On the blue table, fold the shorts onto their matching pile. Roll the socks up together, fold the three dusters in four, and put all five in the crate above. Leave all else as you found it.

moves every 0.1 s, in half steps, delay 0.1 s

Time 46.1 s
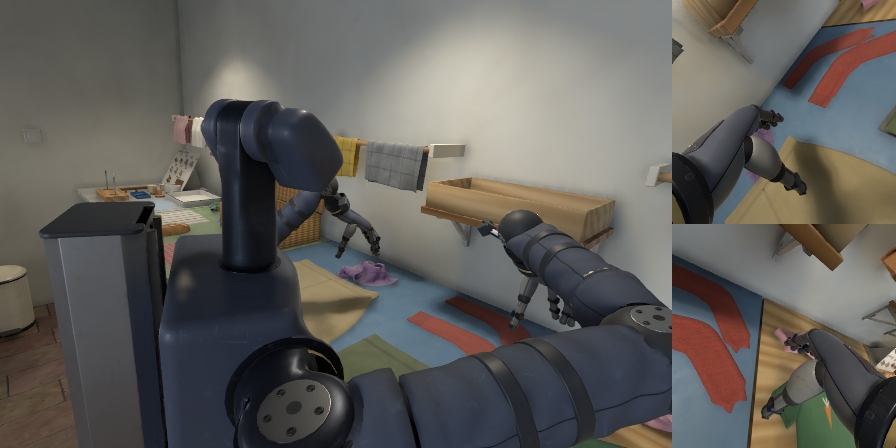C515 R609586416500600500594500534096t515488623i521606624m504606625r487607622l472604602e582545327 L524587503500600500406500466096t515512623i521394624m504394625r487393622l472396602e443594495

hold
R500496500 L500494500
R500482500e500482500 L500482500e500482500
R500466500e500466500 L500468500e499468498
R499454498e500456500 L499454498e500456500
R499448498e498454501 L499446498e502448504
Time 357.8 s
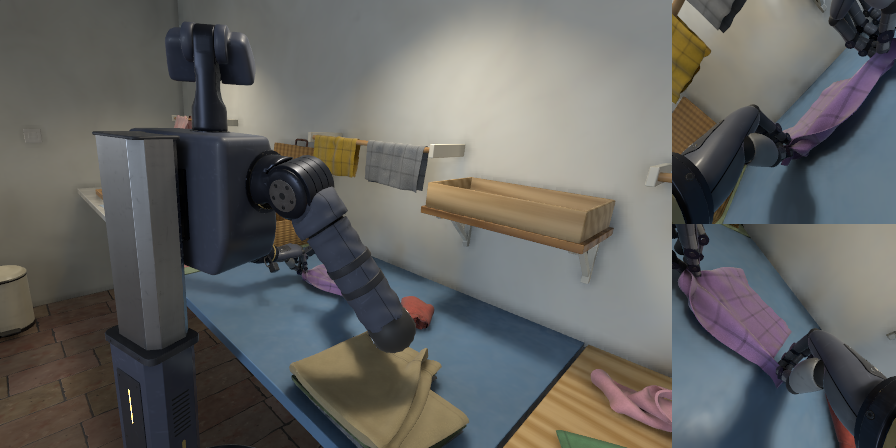C515 R520625515510599512540485591000t517546621i517559626m504555625r487550622l472552609e536594412 L479624549537582544428555457000t513460625i522449626m503449626r487453621l473452610e364588534

R478510473496500502500 L474508474e479502485
R481510475 L477506477e482500488
R485506480498500501500 L481504482502500499500e487498490
R489506483 L486504486
R493504488498500501500 L490504491
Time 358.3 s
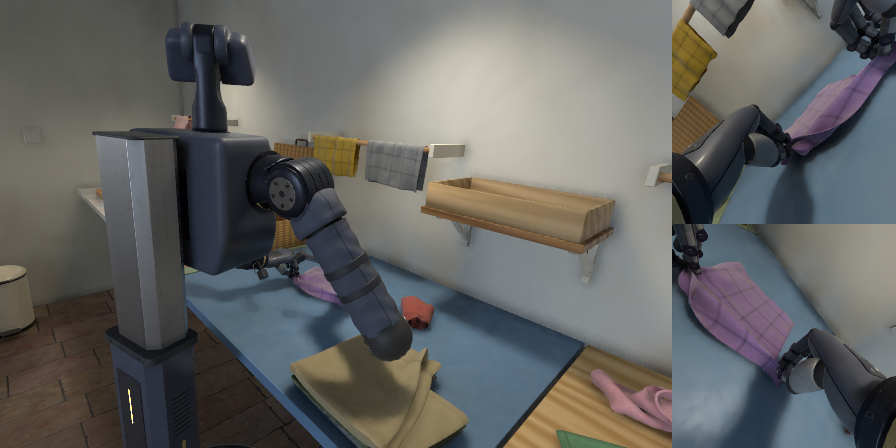C515 R515627508508599510540488591000t517546621i517559626m504555625r487550622l472552609e534594408 L474625542538581545429557458000t513460625i522449626m503449626r487453621l473452610e360588531

R497502493 L494502496
L497502499
hold
hold
R499504498498500501500 L497502499t506464482l499499500
R498506496 Lt504476489i498510495m501501497r499493502l498493501
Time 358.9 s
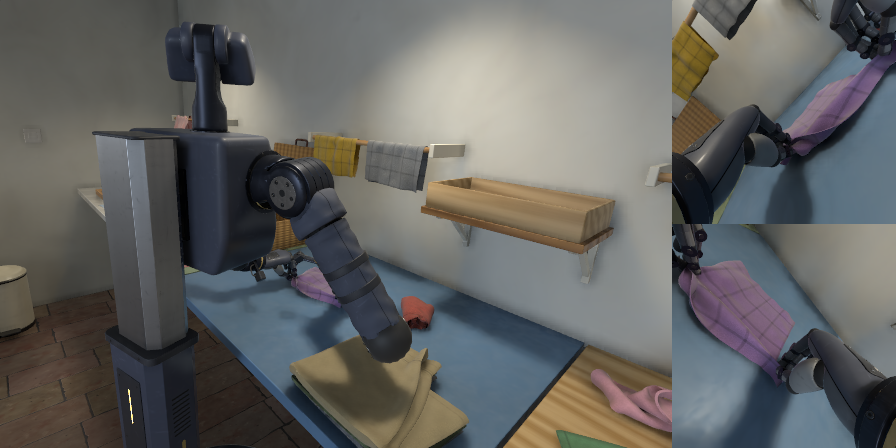C515 R514628507507599509540489591000t517546621i517559626m504555625r487550622l472552609e534594407 L473625541538581545429557458000t513460625i522449626m503449626r487453621l473452610e359588530

R498508496497502503500 L497502497t502502498i499491500m501486500r499483502l497484501
R496508495495502504500 L497502497t502521500i499479500m501481500r499474500l500472500
R496508495495502504500 L497502497t502526500i499480500m501478500r500481499l501478499
R495508498496502506500 L496502495t500523501i499483499m501486500r501490499
R495508498 Lt500509500m500492500r501493500l501495499
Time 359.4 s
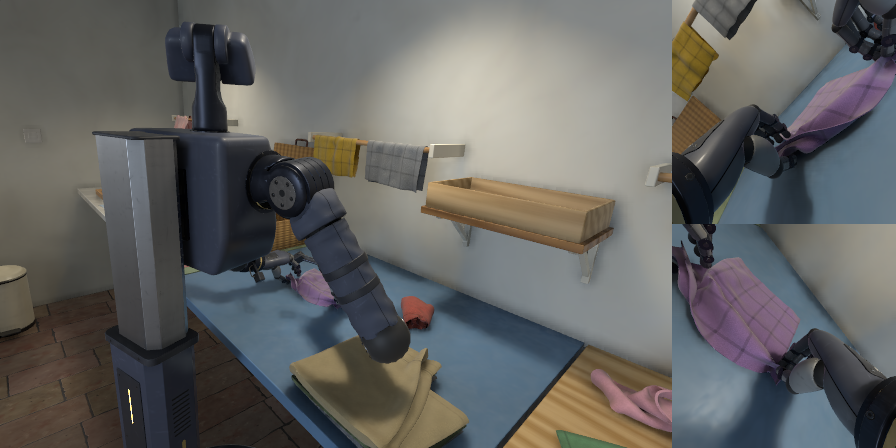C515 R513630506504600506543493590000t517546621i517559626m504555625r487550622l472552609e533595408 L472626540538581545429557458040t515481625i521427626m504426625r487428622l472424610e359588530

R497506499497502503500 Lt500502500m500498500
L501500497i500499500
hold
hold
hold
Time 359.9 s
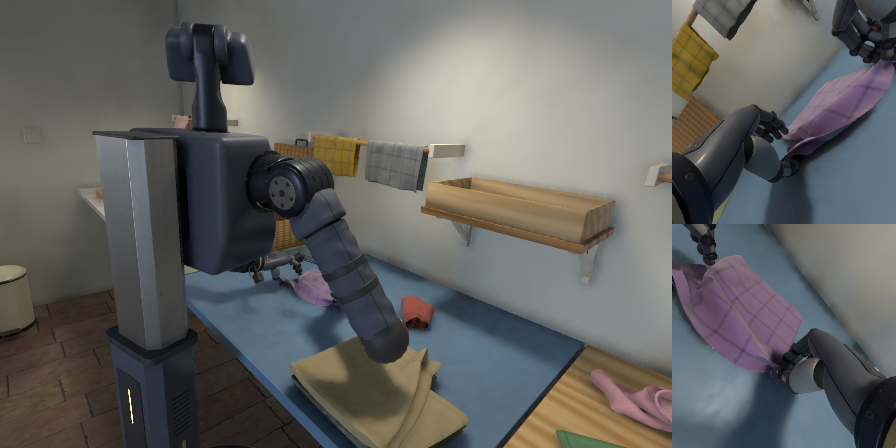C515 R512630506502600504543495590000t517546621i517559626m504555625r487550622l472552609e533595408 L472626540538581545429557458045t515483625i521424625m504424625r487423622l472422609e359588529

hold
hold
R499500498 L491490495
Rt501513494i503485494m501498498r500505500l499506501 L483480490
Rt499491501i503502498m500510500r500514501l497515502 L478474490496504502500
R499500498t498474504i503515500m500514500r499525501l499521501 L478472490491508504500
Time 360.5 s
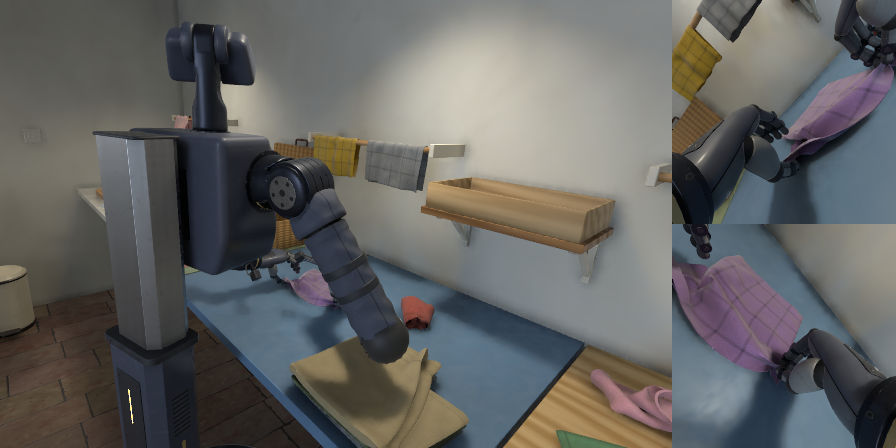C515 R512630506502600504543495590000t518546621i519560626m504556625r487555622l471557610e533595408 L469622538538582544428556458045t515483625i521424625m504424625r487423622l472422609e356586530

Rt497469504i502517500m500520501r501519500l501520500 L481474495485512506500
R497500499502500499500m500515500r501510499l502513499 L485478500484514509500
Rt499486500i501506500m500508500r501505499l502507499 L490478502484516509500
Rt500492500 L492480501483516507500
R499502498t500493500 L492482501483516507500
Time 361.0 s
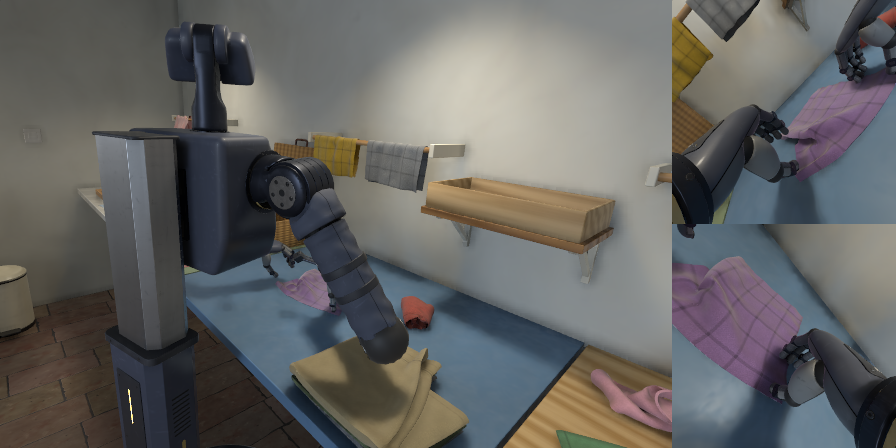C515 R512630506503600505543494590044t515517624i521577626m504576625r488576622l473578609e532595407 L465616537537589526419545461045t515483625i521424625m504424625r487423622l472422609e350575538

L493484503485514506500
R499502498 L494486502489510505500
Rt500498500 L496492502491508504500
Rt500499500 L498496501
hold
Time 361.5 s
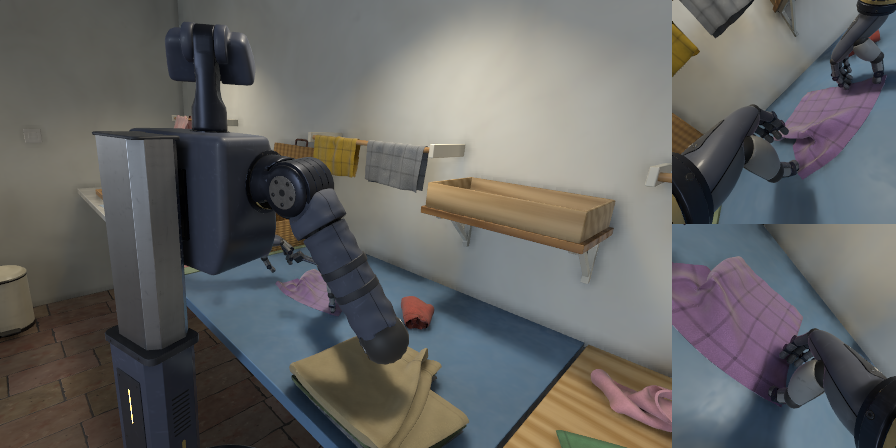C515 R512630505503600505543494590047t515514624i521577626m504576625r488577622l473579609e532595407 L464614537535593514414538465045t515483625i521424625m504424625r487423622l472422609e348567542

Rt500500501
Rt500501500
hold
Rt500501500
Rt500502500
L500502500
hold
Rt500502500
Rt500503500
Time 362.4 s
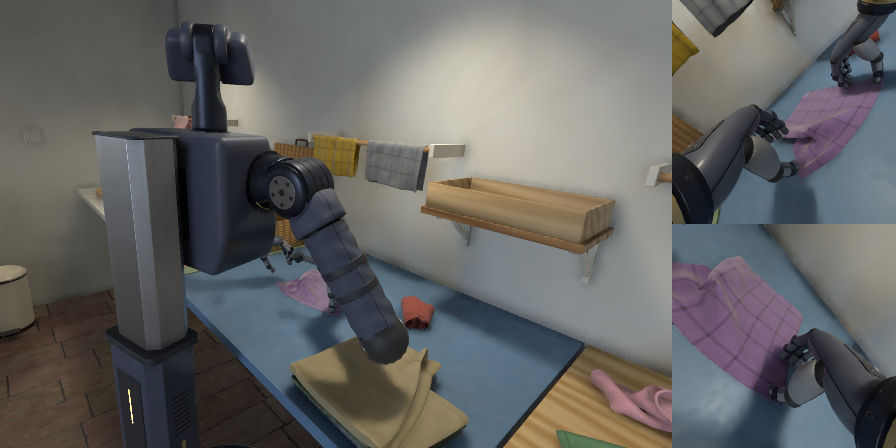C515 R512630505503600505543495590045t515517624i521577626m504576625r488577622l473579609e532595407 L463614537535593514414538465045t515483625i521424625m504424625r487423622l472422609e348567542

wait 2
R500488500
R501474502
R504462505500496500500
R508458510500488500500t500499500
R511458515500480500500
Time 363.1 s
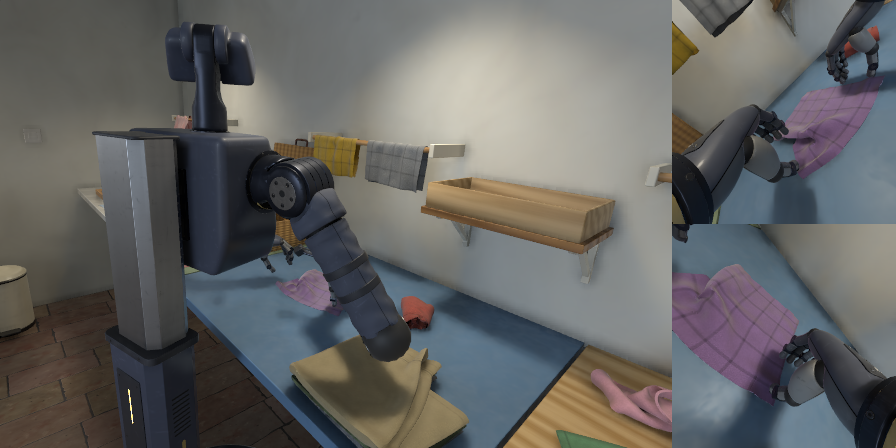C515 R513623506502600505540495592043t515518624i521577626m504576625r488577622l473579609e535594410 L463614537535593514414538465045t515483625i521424625m504424625r487423622l472422609e348567542

R516464522500474500500e545470518
R519470525500472500500
R522474526500474500500
R517480521500480500500
R512486514500486500500 L500500500
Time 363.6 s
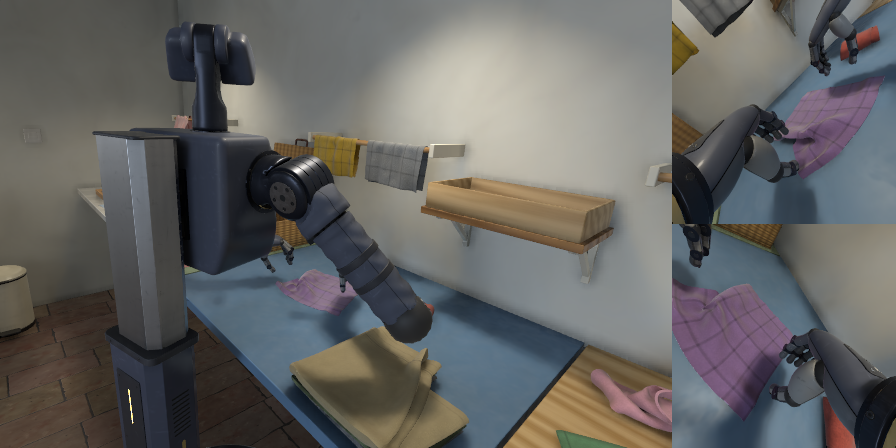C515 R517615512502600505517495598044t515517624i521577626m504576625r488577622l473579609e545586414 L464614537535593514414538465045t515483625i521424625m504424625r487423622l472422609e348567542

R506492508
hold
R500500500501500502500
hold
hold
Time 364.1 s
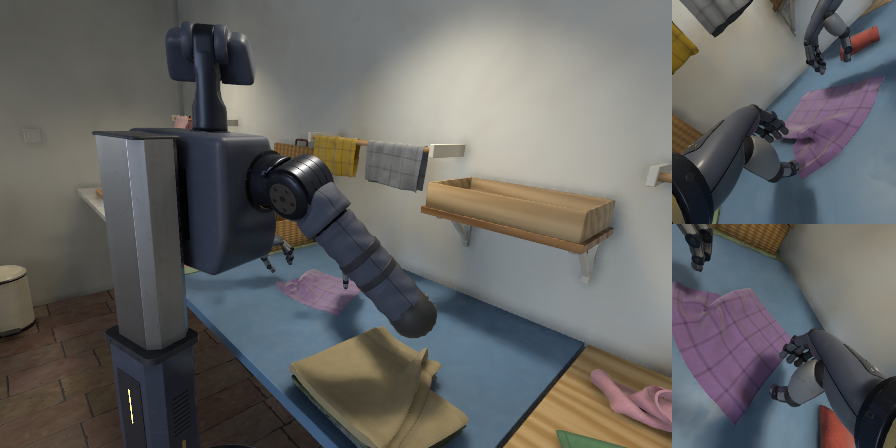C515 R518614514501600505514495599044t515517624i521577626m504576625r488577622l473579609e547585415 L464614537535593514414538465045t515483625i521424625m504424625r487423622l472422609e348567542

R498500496500498500500t500504500i500495500m500496500r500495500l500497500 L500502500500504504500t500495500i500504500m500505500r500505500l500504500
R495502493500494500500t500505500i500494500m500495500l500496500 L500502500500510506500t500494500i500505500r500506500l500505500
R492504490500490500500i500494500r500495500 L501504502499514509500i500505500m500505500
R488506488498486501500t500501500i500499500m500499500l500496500 L502506499498520512500i500501500m500501500r500503500l500503500
R488506486497484499500t500506499i500496499m500499500 L502506499496524512500t500490498i500505499m500503499
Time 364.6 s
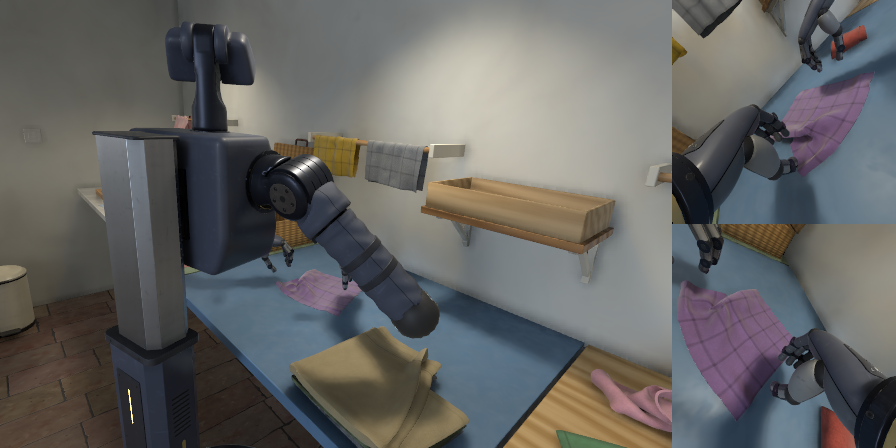C515 R516615512500600505507495600034t515522624i521571626m504572625r488571622l473574609e548584413 L464615537530595510409531474034t515478625i521429625m504429625r487429622l472427609e350563546

R489508483499484498500t500502500i500499500m500498500 L503508501495524515500t500497500i500502500m500501500
R488510481500484500500t500505499i500496499m500499500 L503510501495524515500t500492498i500505499m500503499e525464533
R488512481499484503500t500499500i500501500m500499500 L504510500497526514500t500504501i500499501m500500501e527462534
R489514483498484501500 L504512500497526514500
R489516483500484500500t500498501 L505514502497524514500m500499500
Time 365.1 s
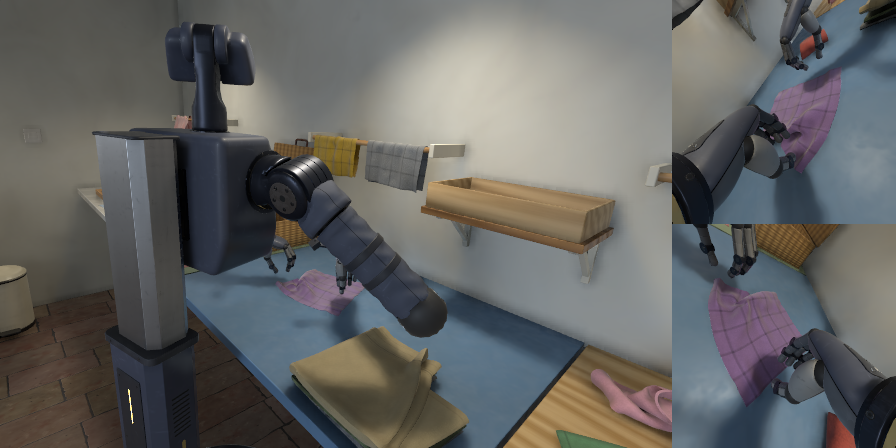C515 R513618507500600504492496600030t515525624i521569625m504570625r488571622l473572609e550580409 L464618536518598502402518497028t515474624i521431626m504431626r487430622l472428609e356554554

R488520481500484500500 L505516502500524515500
R487522479500484500500 L507518501502526514500
R490522480500486500500 L507518501501524513500
R493518483500490500500 L507516501500520511500
R495514489500492500500 L506512500500514506500
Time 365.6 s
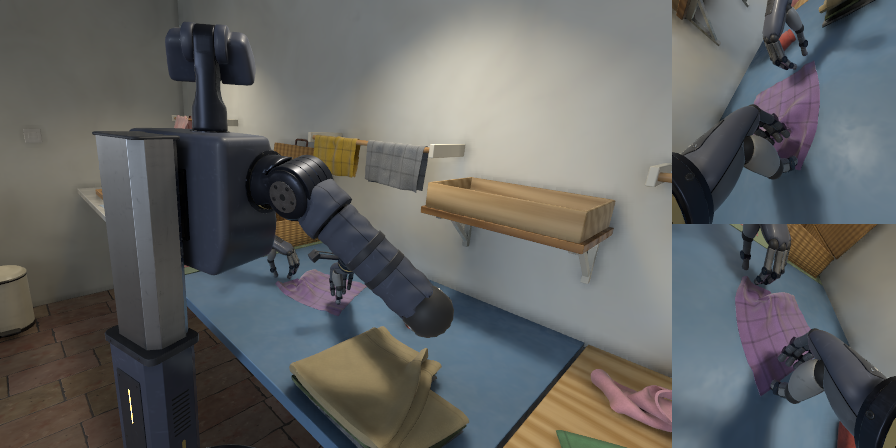C515 R510623502500600504478496598031t515524625i521570625m504570625r488571622l473572609e551578404 L465623537506600499402506519031t515476625i521430626m504430625r487430622l472428609e367547561

R495510493500494500500 L504508500500508504500
hold
R499502498 L500500500501502502500
hold
hold
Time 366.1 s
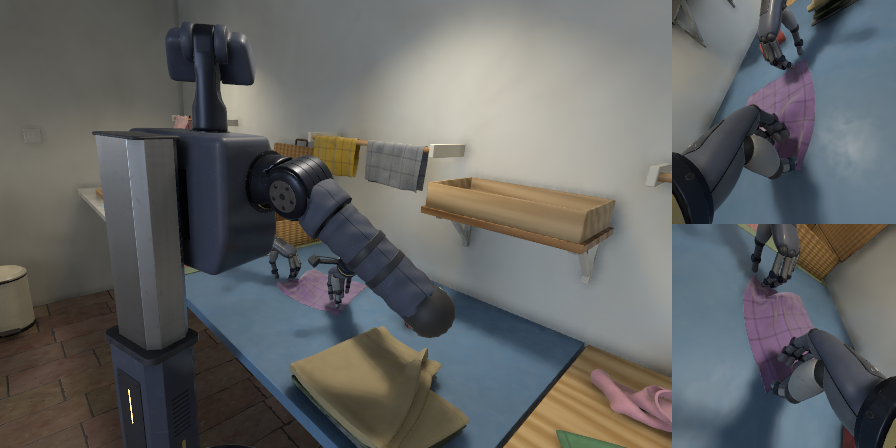C515 R510625501500600504476496597031t515524625i521570625m504570625r488571622l473572609e551577403 L466624537503600500403503523031t515476625i521430626m504430625r487430622l472428609e370546562

L499500498
hold
hold
R501504502 L501506502499500498500
R499510503 L503512501
R499514503 L503516501
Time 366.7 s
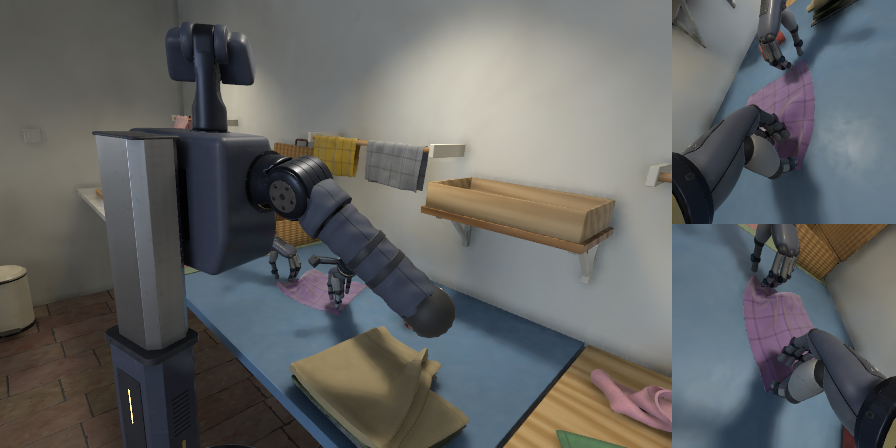C515 R510625501500600504476496597031t515524625i521570625m504570625r488571622l473572609e550578403 L466625537504600499403504523031t515476625i521430626m504430625r487430622l472428609e370547562

R499514503501500502500 L501516502
R499512503 L501516502499498498500
R501510502 L502512499
R500506500 L500506500
hold
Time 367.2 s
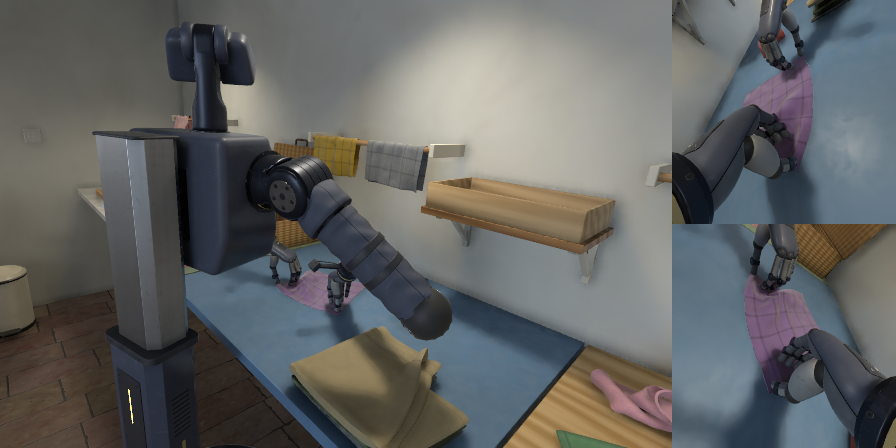C515 R510629502499600504476496597031t515524625i521570625m504570625r488571622l473572609e550579403 L466629537505600499403505522031t515476625i521430626m504430625r487430622l472428609e370549561

hold
L500500500
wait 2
R500500500 L500502500
R500504500 L500504500
L500506500
R500502500 L500508500
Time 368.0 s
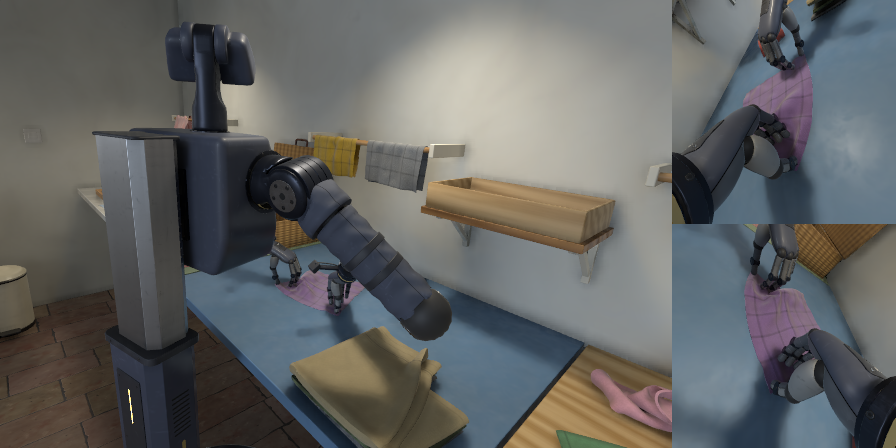C515 R509629502499600504476496597031t515524625i521570625m504570625r488571622l473572609e549579403 L466630537505600499403505522031t515476625i521430626m504430625r487430622l472428609e370550561

R500502500 L502508499
R500504500 L500506500
R501504502
R501504502 L500506500
R501504502
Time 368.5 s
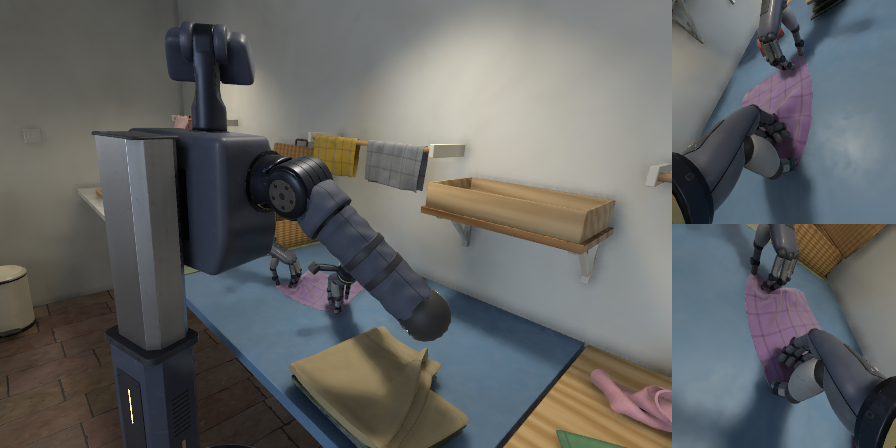C515 R509630502499600504476496597031t515524625i521570625m504570625r488571622l473572609e549579403 L467630537504600499403504522031t515476624i521430626m504430625r487430622l472428609e371550561

R500504500
R500504500
R500506500 Lt500499500
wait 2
Rt500505500i500496500m500496500r500494500l500496500 L500508500t500494500i500507500m500504501r500506500l501505500
L500506500t500495500
Rt500505500i500496500m500496500r500494500l500495500 Li500507499m500505500r500506500l500505500
R501506502t501505500i500496500m500496500r500494500l500495500 Lt500495500i500507500m500506500r500506500l500505500
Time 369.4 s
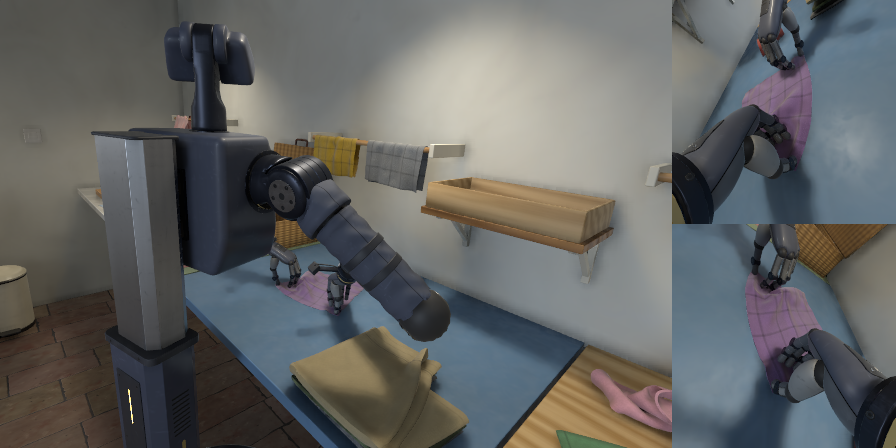C515 R509630501499600504476496597026t514526625i521567625m504567625r488567622l473570609e549579403 L466630537504600499403504522025t515474625i521435626m504433626r487434622l473431609e371550561

Rt501505500i500496500m500496500r500494500l500495500 Lt500495500i500506500m500506500r500506500l500505500
Rt500505500i500496500m500496500r500494500l500494500 Lt500495500i500505500m500506500r500506500l500506500
Rt500505500i500496500m500495500r500494500l500494500 Lt501494500i500507500m500506500r500506499l500506500
Rt500505500i500496500m500495500r500494500l500494500 Lt501494500i500506500m500506500r500506499l500506500
Rt500505500i500495500m500495500r500494499l500494500 Lt501493500i500507500m500506500r500506500l500506500
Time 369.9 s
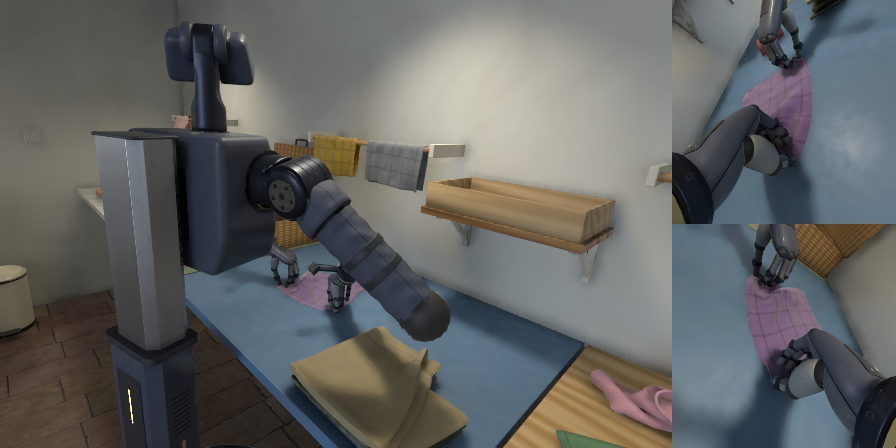C515 R509630502499600504476496597014t515532625i521561625m504560625r488557622l472561609e549579404 L466630537504600499403504522011t514469625i521445626m504442626r487443622l472440609e371550561

Rt500506500i500495500m500495500r500494499l500494500 Lt501493499i500507498m500506499r500505500l500506500
Rt500506500i500495500m500495500r500494500l500494500 Lt500493499i500506498m500506499r500505500l500506500
Rt500506500i500495500m500495500l500494500 Lt500493500m500506500r500505500l500506500
R500508500t501506500i500495500m500495500r500496500l500495500 Lm500505500
Rt501507500i500494500m500494500 Lt501492499
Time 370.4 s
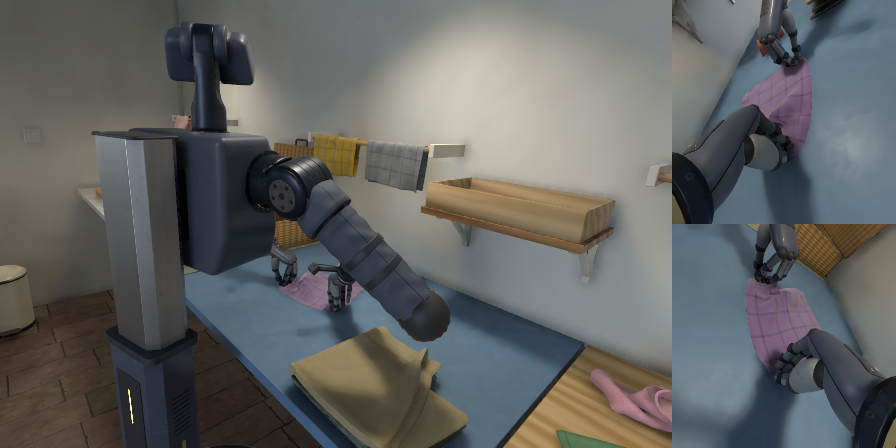C515 R509630502499600504476496597001t514538625i521555626m504554626r488549622l472551610e549579403 L466630537505600499403505522000t514464626i521454624m504451626r487451622l472449610e371550561

R502508499498500501500t501503499i500493498m500493499 Lt501490499
R502508499t501506498i499495498m500497498 Lt502488496i500503499m500502499
R502508499t502519493i498489496m501493496 Lt503476490i499509496m501505497
Rt503532487i498483493m501491495 Lt505462483i498516492m501509495
Rt505540481i498478491m502488494 Lt505462482i497518491m501509495
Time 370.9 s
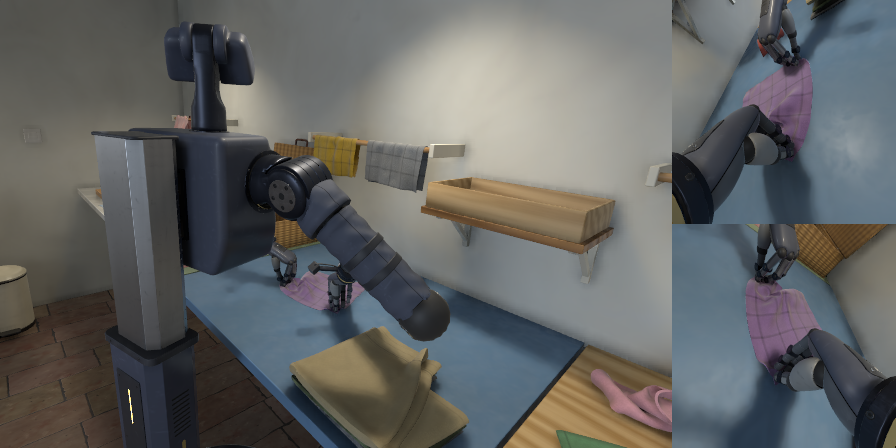C515 R509630502499600504476496597000t514539626i521553626m503553626r488547622l472549610e549579404 L466630537504600499403505522000t514458625i522452625m504454625r487453622l472451610e371550561

Ri497479490
Ri494480491 Li497521490
R499508498t505539481i497479490m499485493 L500506500
hold
hold
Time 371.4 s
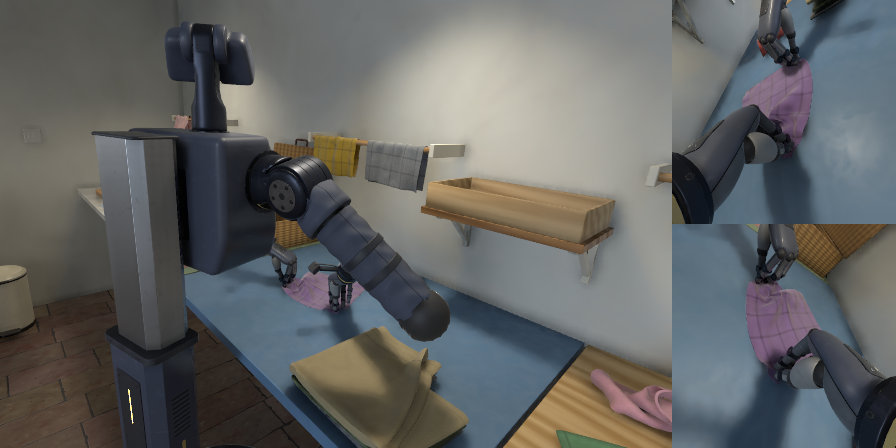C515 R509630502499600504476496597000t514540626i521553626m505554627r488547622l472549610e549580404 L467630537505600499403505522000t514454624i522450625m504454625r487453622l472451610e371551561

R503510497
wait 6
L500508500
hold
hold
L500502500499502503500t505472486i497517492m500506496r500498500l500498500
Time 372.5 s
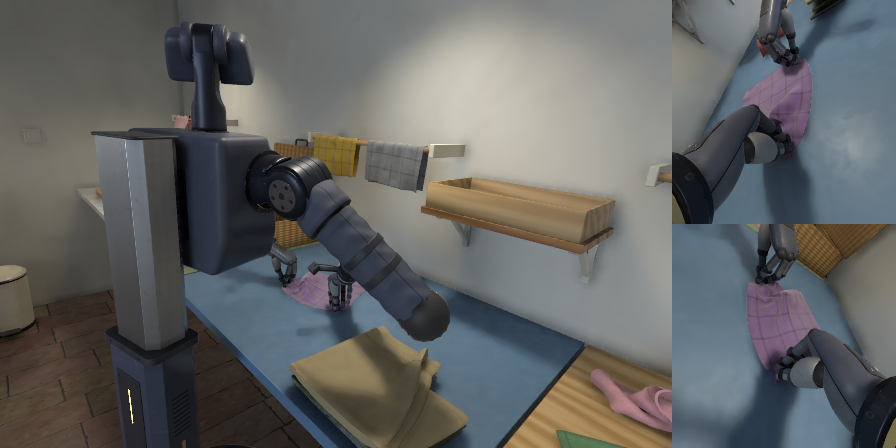C515 R509630502499600504476495597000t513541626i521550626m503553627r488547622l472549610e549579404 L467630537505600499403505522000t514454624i522451625m504454625r487453622l472451610e371551561

L502496499499504503500t503492495i499502498m500494499r499489501l499491501
L506492500499508503500t501515500i501486500m500483500r499477502l499481501
L506490498499510503500t502521501i499480500m500481501r499476501l500478500
L508492499501510502500i499484500m500482502r501486499l501485499
L510496498501508502500t500515501i499490500m500489501l502494499
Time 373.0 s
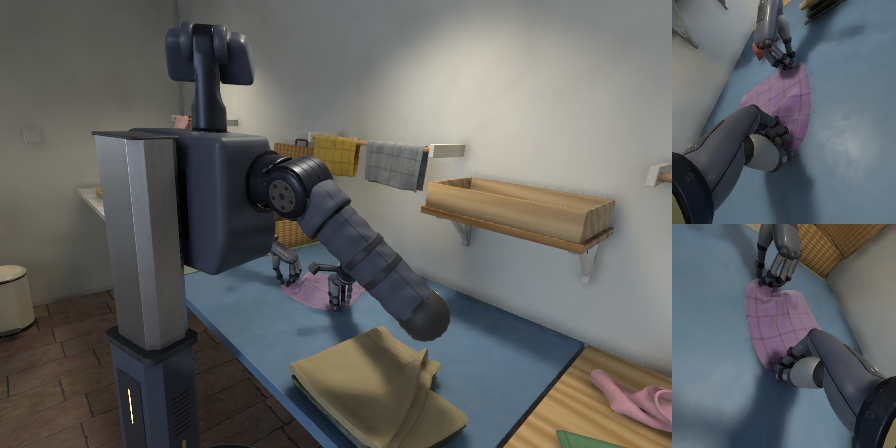C515 R509630502499600504476496597000t513541626i521550626m503553627r488547622l472549610e549579404 L467629537503600499404503529021t516470624i522433626m504435625r486429623l472429610e374547563

L511498495501508502500l501498499
L511500495500510500500
L509500496498510501500
L506500498500508500500
L504506500500506500500
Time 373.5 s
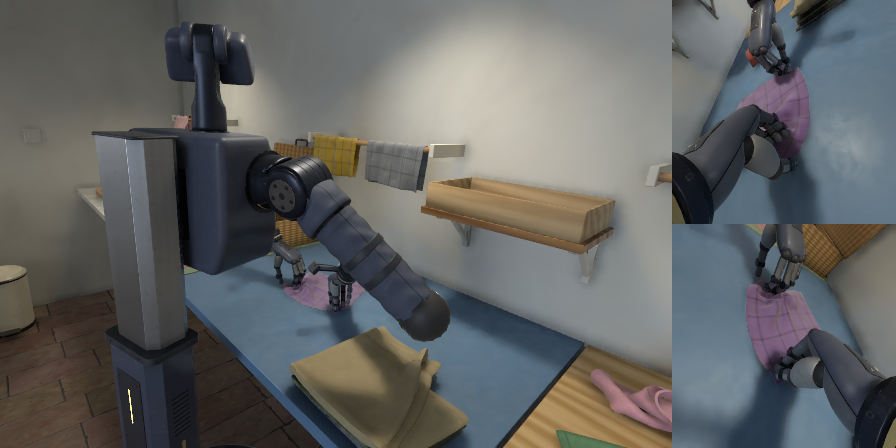C515 R509630502499600504476496597000t513541626i521550626m503553627r488547622l472549610e549579404 L470628536502600499407502537033t515477625i521430625m504429626r487429622l472427609e378546564

L503510501
L500506500
hold
hold
hold
L500504500
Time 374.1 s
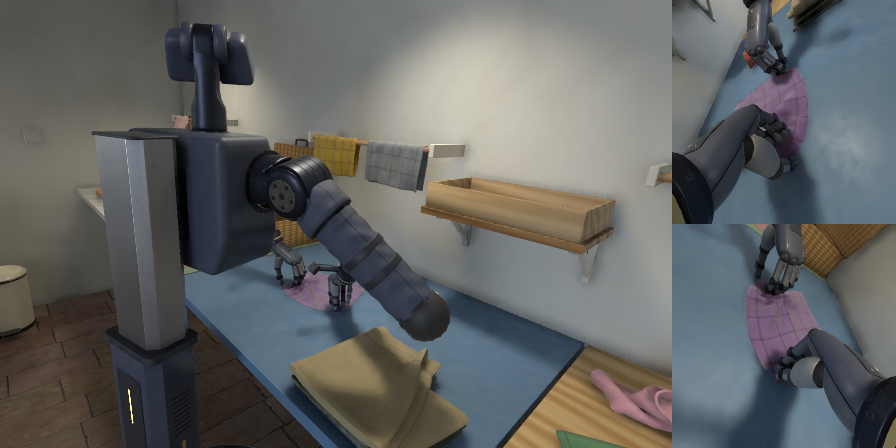C515 R509630502499600504476496597000t513541626i521550626m503553627r488547622l472549610e549579404 L470630536502600498408502538033t515477625i521430625m504429626r487429622l472427609e378546564

L502506499
L503508501
L501510502
hold
hold
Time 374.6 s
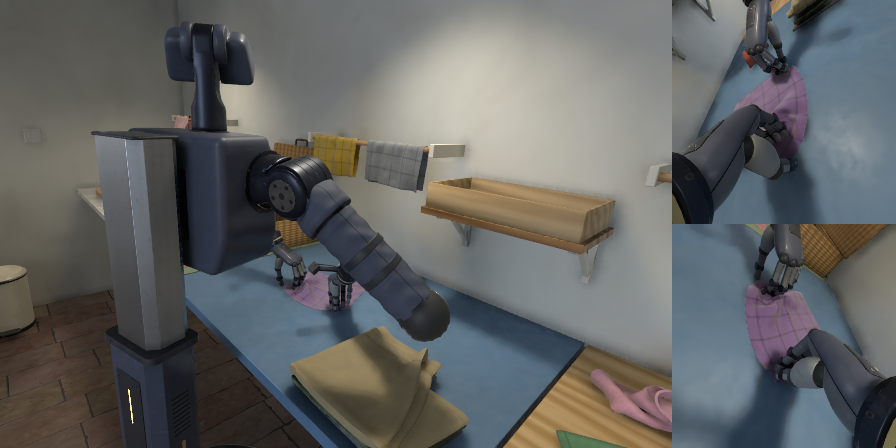C515 R509630502499600504476495597000t513541626i521550626m503553627r488547622l472549610e549579404 L470630536502600498407502538033t516477625i521430625m504429626r487429622l472427609e379547564

hold
L500510500t499500500m500500499
hold
L500508500
R502508499 L501508502500500500500
Lt499500500
Lm500500501
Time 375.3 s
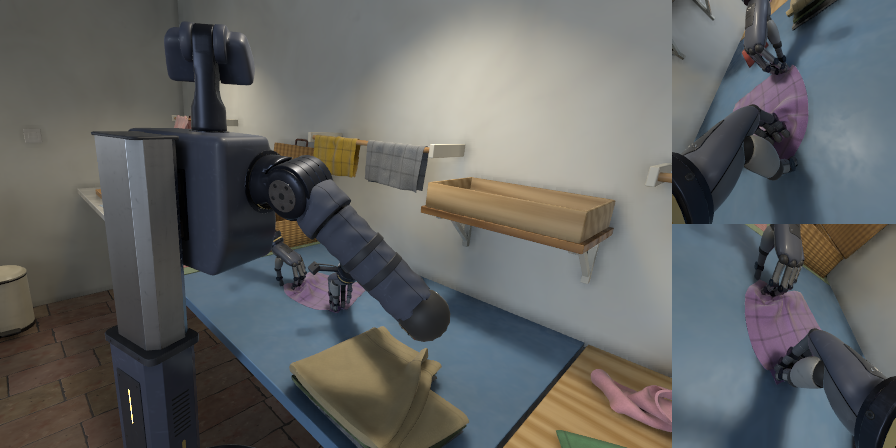C515 R509630502499600504476496597000t513541626i521550626m503553627r488547622l472549610e549579404 L470630536501600499407502538033t515477624i521430625m504429625r487429622l472427609e379547564

L500508500
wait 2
Lt499495500i500505500m500505500r500505500l500505500
Lt500495500
Li500505500m500506500r500506500l500505500
Lt500494500i500505500m500506500r500506500l500505500
Li500505500m500505500r500505500l500505500
